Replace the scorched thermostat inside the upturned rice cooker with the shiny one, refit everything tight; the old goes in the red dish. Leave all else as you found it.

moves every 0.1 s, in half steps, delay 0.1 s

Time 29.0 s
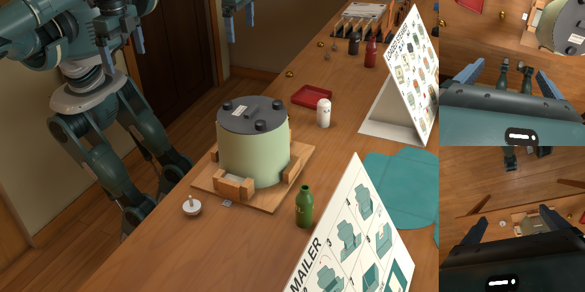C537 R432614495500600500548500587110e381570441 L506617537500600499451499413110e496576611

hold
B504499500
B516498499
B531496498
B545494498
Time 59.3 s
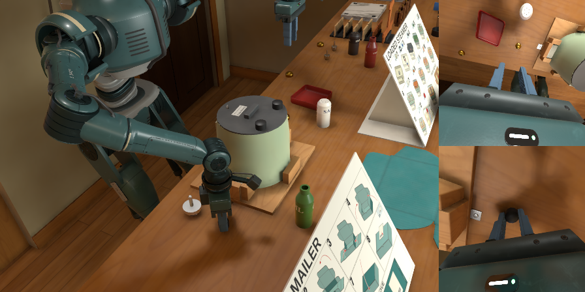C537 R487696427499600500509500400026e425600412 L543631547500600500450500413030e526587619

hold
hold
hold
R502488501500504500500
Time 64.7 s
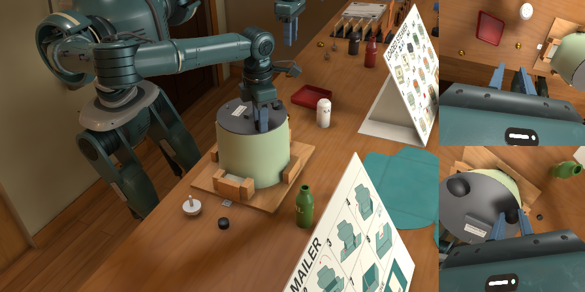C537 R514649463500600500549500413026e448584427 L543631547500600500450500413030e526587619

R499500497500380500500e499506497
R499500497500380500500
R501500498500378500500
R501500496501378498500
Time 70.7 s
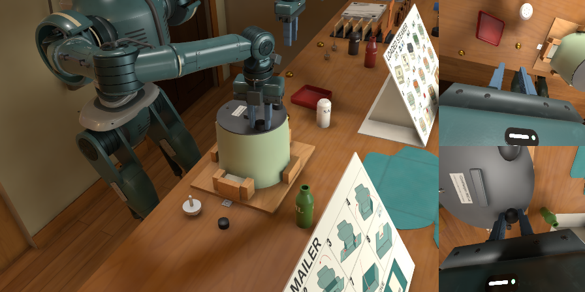C537 R514649463500600500598501479026e448586427 L543631547500600500450500413030e526587619

R500500500501378498500e499506497
R500500500501376498500
R500500500501376498500
R500500500501378498500
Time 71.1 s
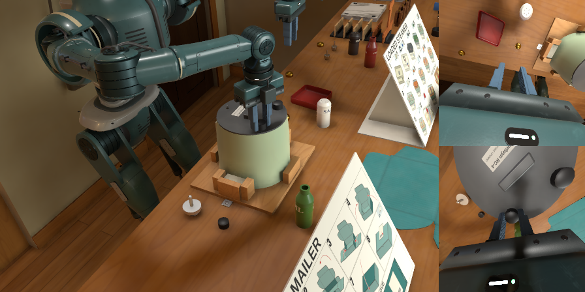C537 R514649463499600500578500563026e448587426 L543631547500600500450500413030e526587619

R500500500501378498500
R500500500501378498500e495504496
R500500500501386498500
R500500500501426498500
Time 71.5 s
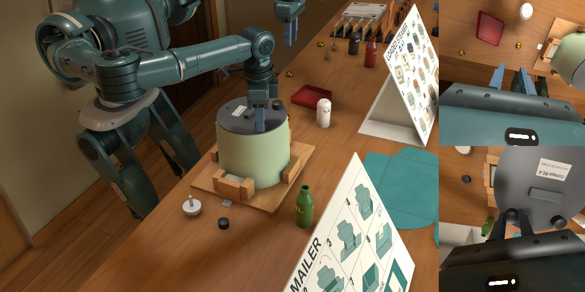C537 R514649463500600500491500600026e448589426 L543631547500600500450500413030e526587619

R500500500500472500500
R500500500500494500500
hold
hold
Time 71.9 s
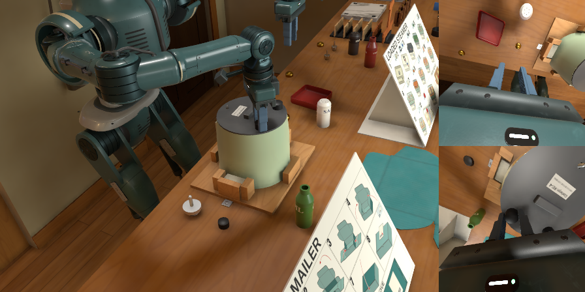C537 R514649463500600500478500598026e448590426 L543631547500600500450500413030e526587619

R500500500500504500512
R500500500500516500500
R500500500500556500500
R500500500502596501500
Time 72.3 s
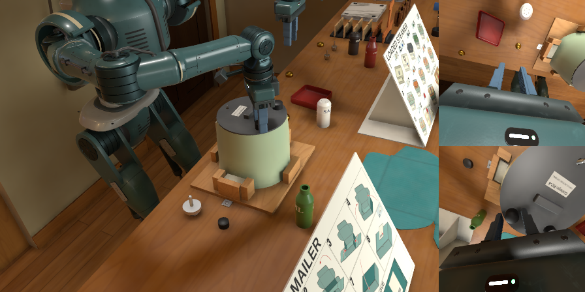C537 R514649463500600500496500600038e448590426 L543631547500600500450500413030e526587619

R500500500502618501500e501488503
R501500498500622500500
R500498500500622500500
R499500502500624500500
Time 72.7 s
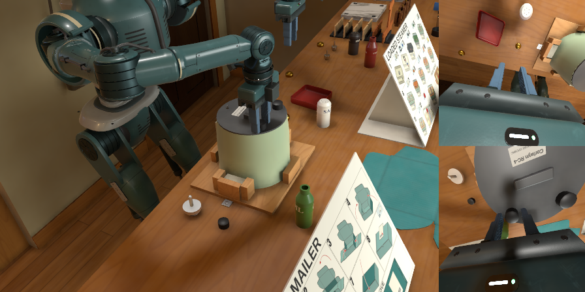C537 R514649463500600500574500568038e448587426 L543631547500600500450500413030e526587619

R498500499501624503500
R500500500501622503500
R501500498500622500500e499486502
R500500500500622500500
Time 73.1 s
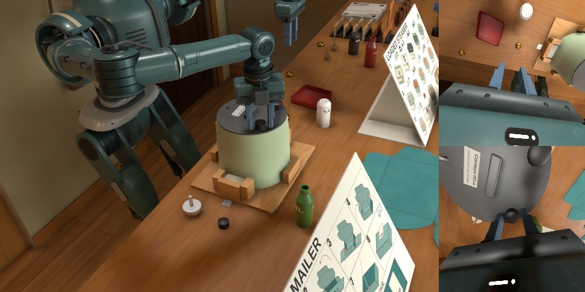C537 R514649462500600500599500485038e448586427 L543631547500600500450500413030e526587619

R499500502500622500500
R500500500500622500500
R500500500500622500500
R500500500500622500500e501484504
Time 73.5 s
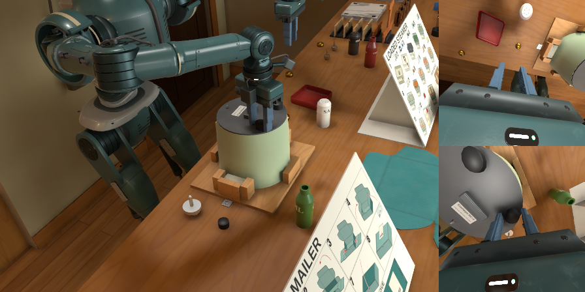C537 R514649463500600500551500414038e448584427 L543631547500600500450500413030e526587619

R500500500502624501500
R500500500501622503500
R500500500499624502500
R502500501500622500500
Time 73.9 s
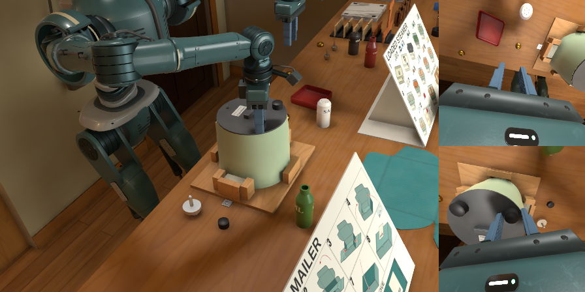C537 R514649462500600500464500407038e448581428 L543631547500600500450500413030e526587619

R499500502500622500500e500482506
R500500500500624500500
R500500500500622500500
R500500500502614501500
